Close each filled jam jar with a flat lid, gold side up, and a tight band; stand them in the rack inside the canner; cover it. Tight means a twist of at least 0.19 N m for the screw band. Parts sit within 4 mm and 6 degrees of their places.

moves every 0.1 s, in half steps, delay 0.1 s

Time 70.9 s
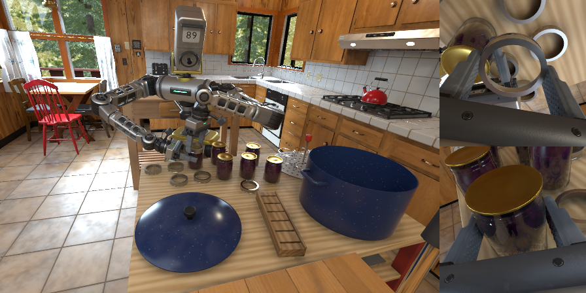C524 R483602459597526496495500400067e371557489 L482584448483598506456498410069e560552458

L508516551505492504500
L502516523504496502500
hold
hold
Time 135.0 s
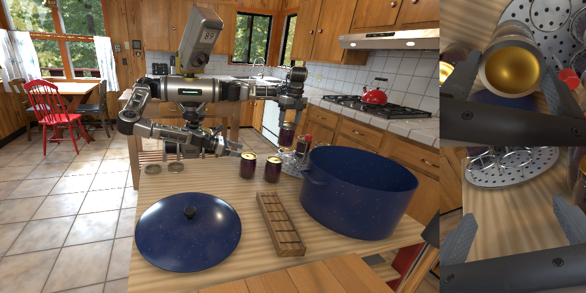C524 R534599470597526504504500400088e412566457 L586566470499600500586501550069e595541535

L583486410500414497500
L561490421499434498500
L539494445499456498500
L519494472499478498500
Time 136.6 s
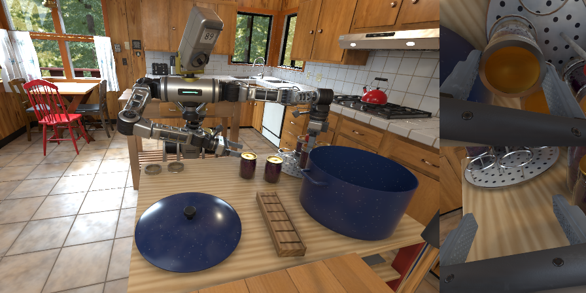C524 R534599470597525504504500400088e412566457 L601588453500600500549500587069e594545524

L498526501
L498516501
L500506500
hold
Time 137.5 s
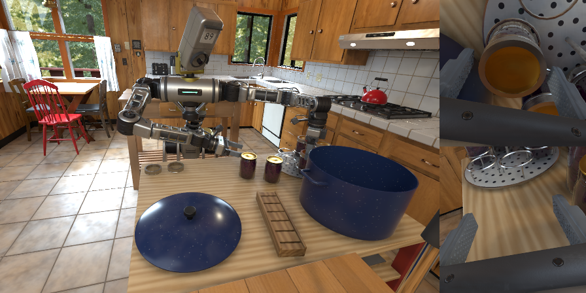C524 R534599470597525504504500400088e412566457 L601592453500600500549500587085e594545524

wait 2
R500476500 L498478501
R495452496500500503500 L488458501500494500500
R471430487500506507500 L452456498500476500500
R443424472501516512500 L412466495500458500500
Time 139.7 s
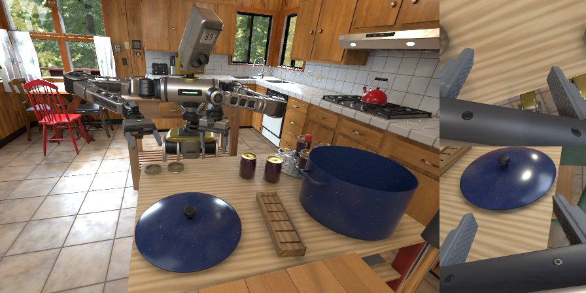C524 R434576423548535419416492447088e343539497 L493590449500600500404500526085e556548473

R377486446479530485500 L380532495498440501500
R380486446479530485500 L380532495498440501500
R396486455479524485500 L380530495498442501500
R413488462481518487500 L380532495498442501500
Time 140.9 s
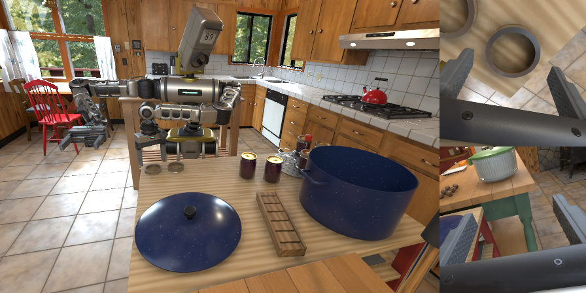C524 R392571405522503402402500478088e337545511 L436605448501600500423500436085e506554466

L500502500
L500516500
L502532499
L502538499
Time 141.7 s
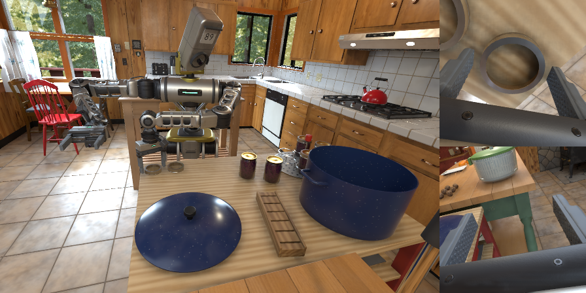C524 R392571405522503402402500478088e337545511 L436614447500600500423500436085e506559467

L500502500
L500500500500500500472
hold
hold
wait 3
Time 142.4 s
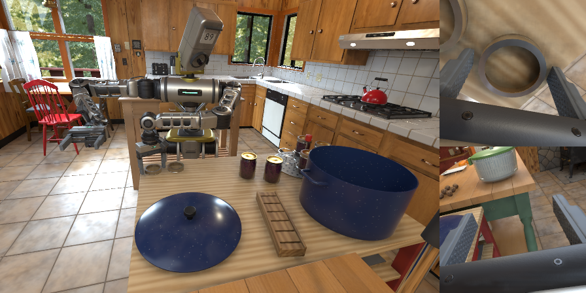C524 R392571405522503402402500478088e337545511 L436615447500600500423500436075e506559467

hold
hold
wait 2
R524506510503498500500 L503480500
R552512517504496502500e504494475 L512458499500496503500
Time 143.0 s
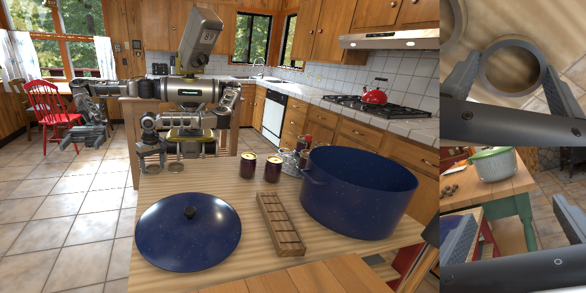C524 R396572406523505403403500477088e338545511 L437612447500600500423500436070e506558467

R569514524505494504500e509494464 L542446500500484503500
R579514527505494504500e511494457 L573444499498470504500
R595518532507492503500e519498444 L598452498499462506500
R613522540508488504500e529498427 L612462498499456506500
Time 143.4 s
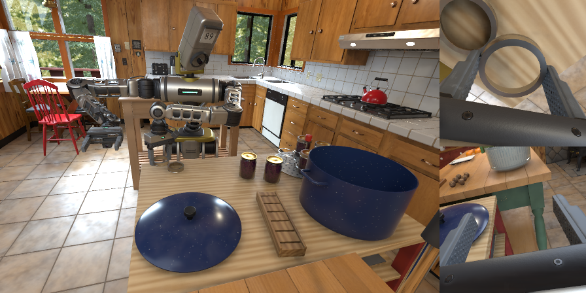C524 R412575411527508404404499473088e341544501 L451602447497600498437496422070e522554464

R620526544508488504500e541502413 L618466499499454506500
R620526544508488504500e552502405 L616466500500454507500
R619524542508486504500e567506405 L616468500502454506500
R619524542507486503500e578512407 L616468500502454506500
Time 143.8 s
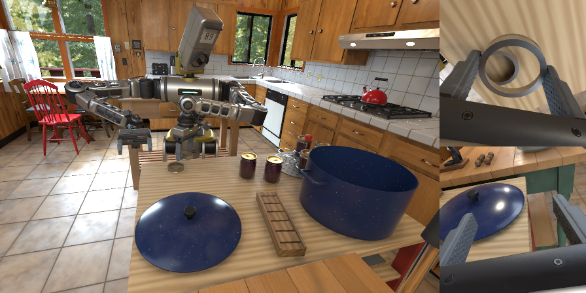C524 R438580421536515408407498463088e352545481 L476595447493600495468493406070e548553469

R619524545507488503500 L618466499502454506500
R619524545507486503500 L618466499503454508500
R620524544505486504500 L615468498501454509500
R620524544504486502500e617528440 L615470498501454509500
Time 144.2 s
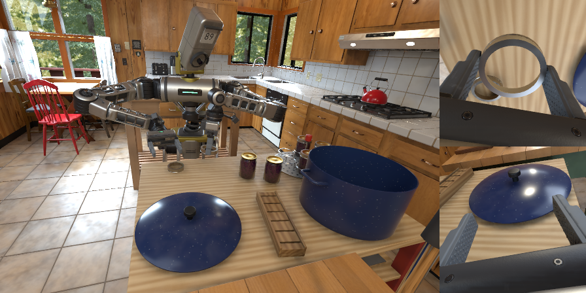C524 R467587432545521413412498453088e373551463 L504586447488599492507493400070e570552482

R620522544504486502500 L618474499503454508500
R620522544506486501500 L618480499504454509500
R619524545506486501500 L618490499504454509500
R619522545503486500500 L610500499503458508500
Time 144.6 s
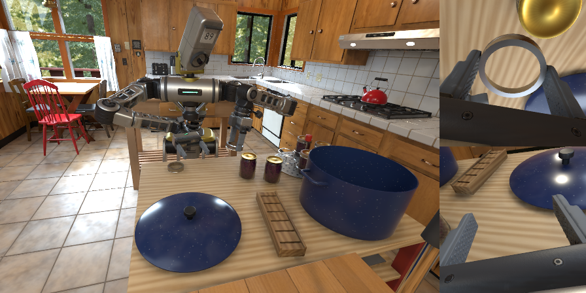C524 R491591440553524418416499446088e399558455 L527583446484598490537497407070e585550500

R619522545503484500500e608524499 L583512499502468506500
R616522544503484500500e604518507 L550520498502480503500
R601518538503486500500 L522514499
R582516532503490500500 L507506500500498500500
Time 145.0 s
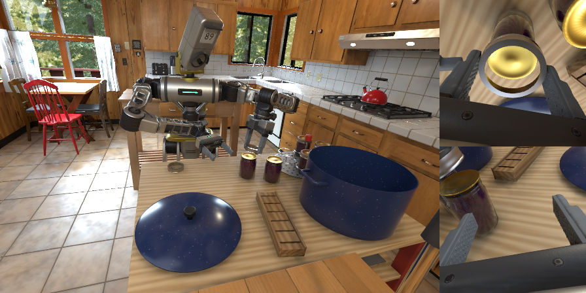C524 R515595449561525425422499437088e421563457 L540586446483598489552500415070e589550509

R569514527502490499500
R558512522502492499500
R534506513
R510502503500498500500
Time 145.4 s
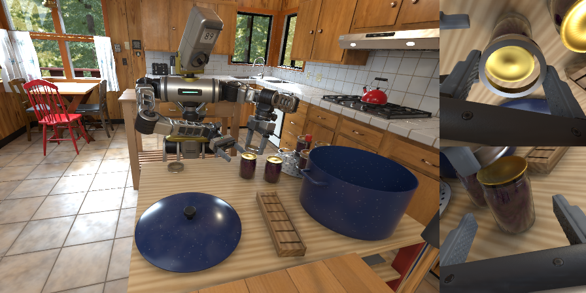C524 R528598454564526428425500433088e431565460 L540586446483598489553500415070e589550510

hold
hold
R509502489
R520508476
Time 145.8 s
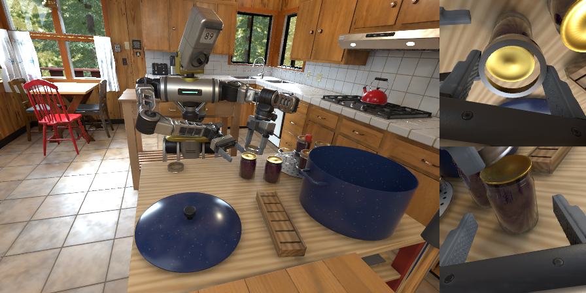C524 R528598453565526428426500433088e431565460 L540586446483598489552500415070e589550510

R531512465
R537514459
R533514464
R523510474
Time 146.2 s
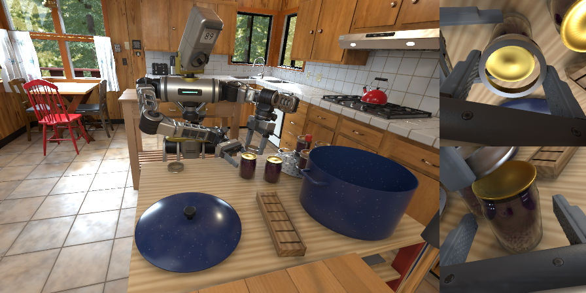C524 R535601445565526428426500433088e435566461 L540586446483598489552500415070e589550510

R514506482
R510504490
R506502495
hold
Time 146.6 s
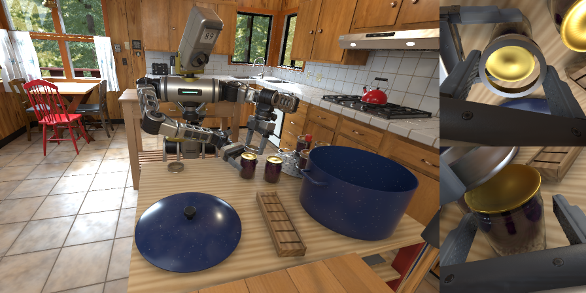C524 R538602442565526428426500433088e436566462 L540586446483598489552500415070e589550510

R499500498
R499500498500500500466
hold
hold
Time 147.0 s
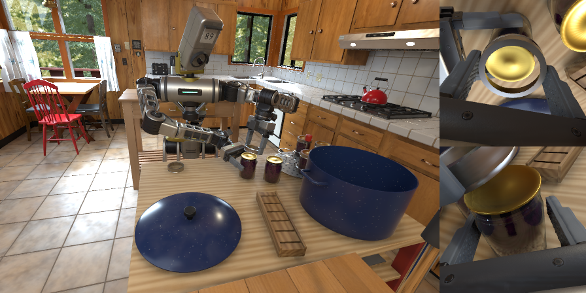C524 R538602442565526428426500433067e436566462 L540586446483598489552500415070e589550510

hold
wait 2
L492512496
L484522492
L484520492
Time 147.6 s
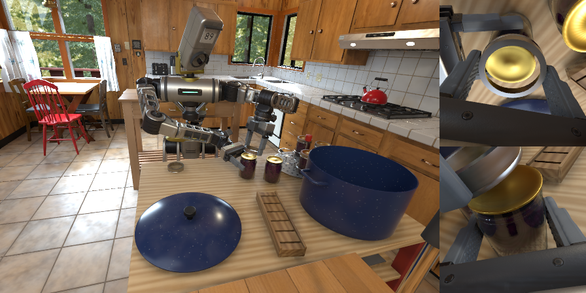C524 R538602442565526428426500433067e436566462 L538588445483598489552500415070e589551508

L490512493
L491506494502500499500
L491504494504500495500
L495504496506500491500
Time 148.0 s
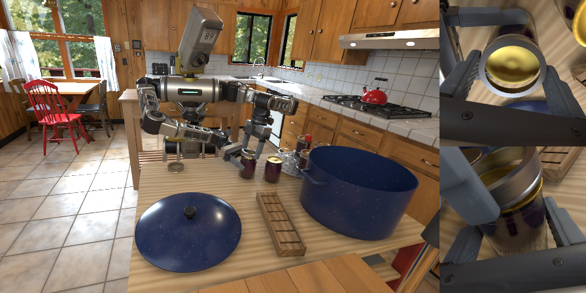C524 R538602442565526428426500433067e436566462 L536590444484598490552500415070e587552505

L496504498508500487500
L499506498512500482500
L500510500512500479500
L501512502508500484500
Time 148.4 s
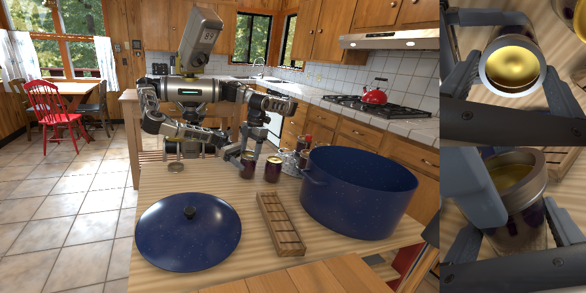C524 R538602442565526428426500433067e436566462 L536592444498600499552500415071e583552498

L503512500504508492500
L503508500503546498500
L503508500502586499500
L502508499499606498500
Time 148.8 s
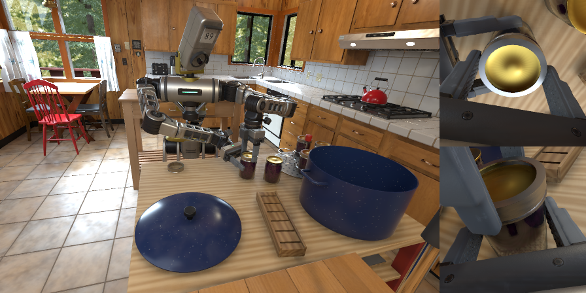C524 R538602442565526428426500433067e436566462 L536593444500600500522500402070e582552497

L502506499499610498500
L503506498500612500500
L503506498500612500500e500494500
L502506499499610498500
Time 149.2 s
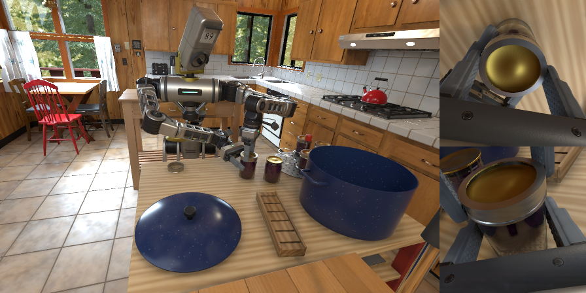C524 R538602442565526428426500433067e436566462 L536593444500600500443500418070e582551497

L500506497499610498500
R501500502500498500500 L500506497500612500500
R501500502500494500500 L500506497500612500500
R501500502500490500500 L500504497498612501500
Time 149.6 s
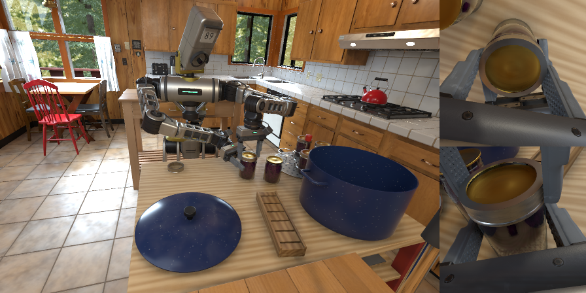C524 R538602442566526429427500432067e436566462 L536593444500600500401500487070e583551497

R501500502500488500500 L500504497498612501500
R502500503500484500500 L500504497498610501500
R502500503500480500500 L502504499500610500500
R504500505500478500500 L500504500500612500500e503490500
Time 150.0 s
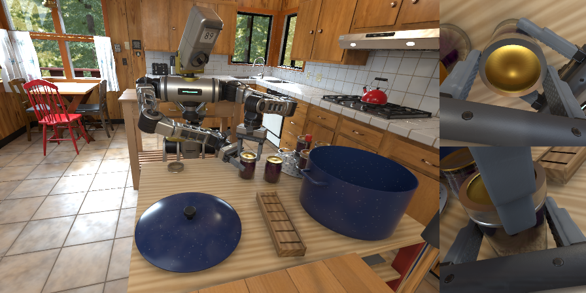C524 R538602442573526437435500424067e432564460 L536593444500600500423500564070e583551497

R504500505500476500500e476486488 L500502500500612500500
R504500505500474500500 L500502500500610500500
R502500503500474500500 L500502500498610501500
R502500503500474500500 L500502500500612500500
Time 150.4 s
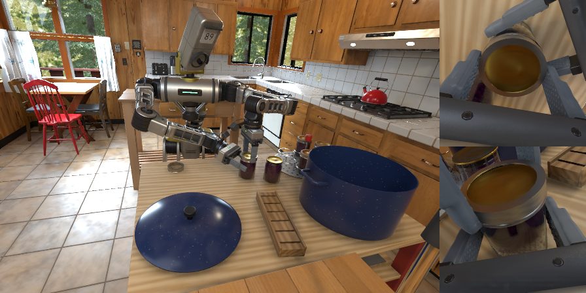C524 R538602443583526451450500414067e426561457 L536593444500600500496500600070e583549498

R501500502500476500500 L500502500500612500500
R501500502500478500500 L500502500500610500500
R501500502500480500500 L500500500500610500500
R501500502500484500500 L500500500500610500500
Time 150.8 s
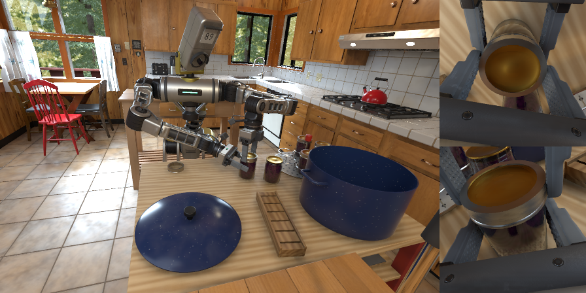C524 R539602443591526466465500406067e422561456 L536594444500600500571500570070e583549498

R500500500500488500500 L500500500500608500500
R500500500500490500500 L500500500500608500500
L502500499500610500500
R500500500500498500500 L502500499500610500500
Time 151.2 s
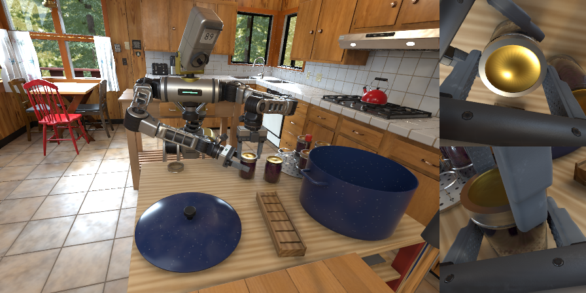C524 R539602443593526473472500404067e420562456 L536594444500600500600500495070e583550498

L503500500502602499500
L501500502502566499500
hold
hold
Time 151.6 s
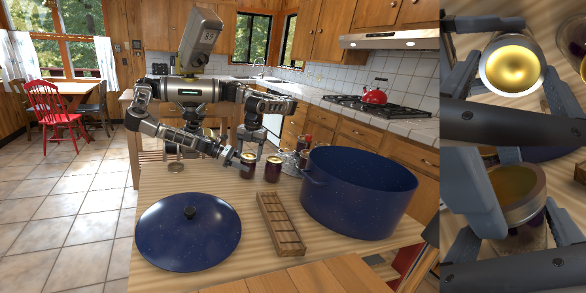C524 R539602443593526472472500404067e421562456 L536594444500600501586500449070e583550497

hold
R498500501500498500521
hold
L502500499500502500500
R500500500
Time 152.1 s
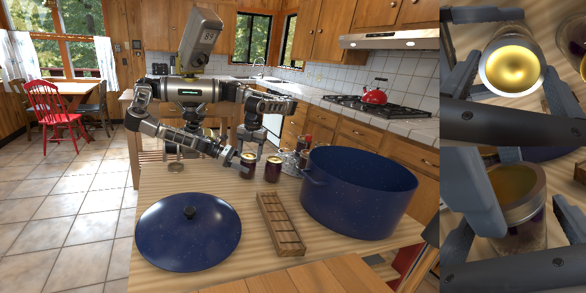C524 R539602443593526473472499404088e420562456 L536594444500600501586500448070e583550497

hold
L500500500
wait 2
R487496502 L500478500
R471492508 L502454503498498501500
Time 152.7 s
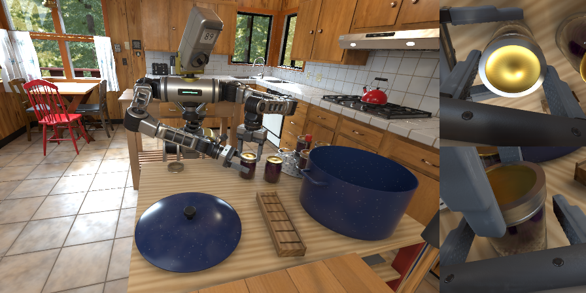C524 R538602444593526473472500404088e419562456 L536593444500600501586500448070e583549497

R459488512 L505434521493482500500
R453486514 L515428548490460500500
R458488513 L529440578484432502500e544474582
R465490510 L542460598479412505500e551478618
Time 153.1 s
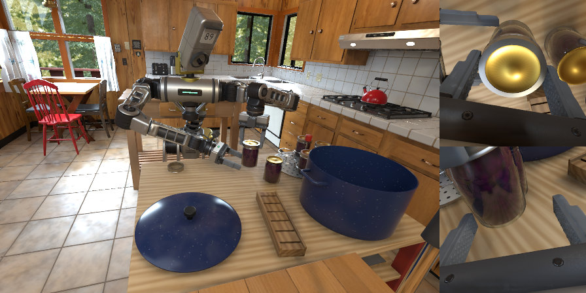C524 R528599446593526473472500404088e410559455 L540579454501600493597498476070e589544507

R482494506 L552470603480402510500e545484640
L563470597483398515500
L578470587490396517500
L590470576495394521500
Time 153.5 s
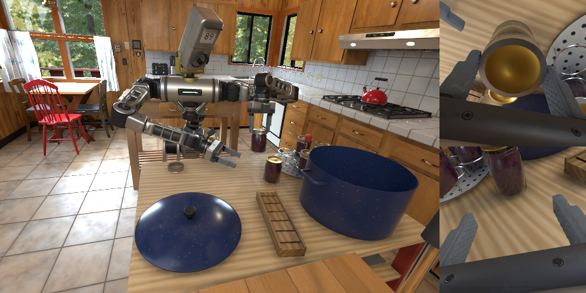C524 R526598447593526473472500404088e408558455 L556572477502598481581510558070e595541539

L600470563500394520500
L608470553506396518500e485502585
L615472543516400515500
L612474532522406514500
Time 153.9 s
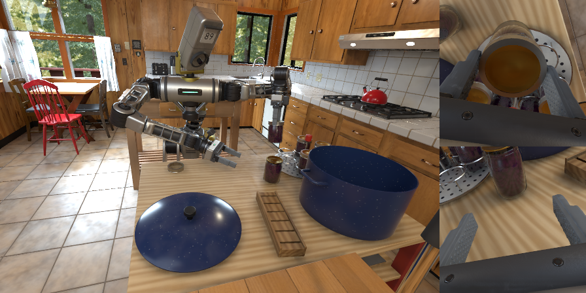C524 R526598447593526473472500404088e408558455 L576567487501599487525512596070e593541558

L590480522521428509500
L561486513515452504500
R498500501 L530492508510476500500
hold
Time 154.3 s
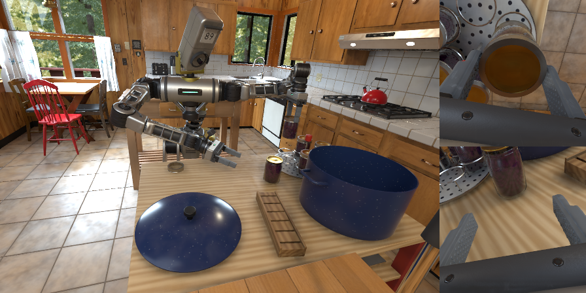C524 R526598447593526473472500404088e408558455 L591564491499600500485500599070e593540556

L500498497
hold
hold
hold
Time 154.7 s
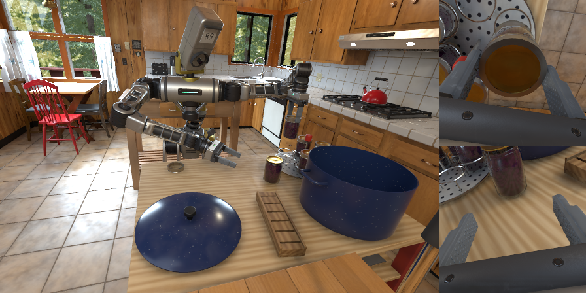C524 R526598447593526473472500404088e408558455 L591564491499600500485500599070e593540556

L500516500
L500538500
L501560502
L500574500498500501500
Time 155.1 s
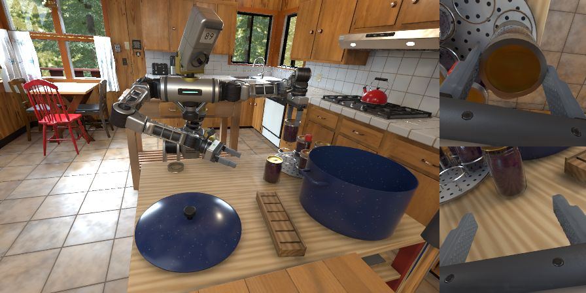C524 R526598447593526473472500404088e408558455 L591572490499600500485500599070e592539559

L500572500
L498562501
L498550501
L498540501
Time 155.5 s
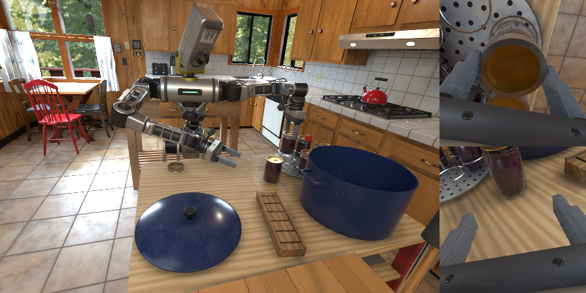C524 R526598447593526473472500404088e408558455 L591587491499600499485500599070e591538563

L500526500
L500516500
L500506500
hold
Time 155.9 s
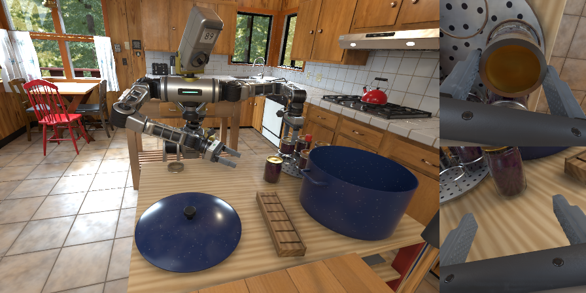C524 R526598447593526473472500404088e408558455 L591592491499600499485500599070e591538563

hold
L500502500500500500515
hold
hold
hold
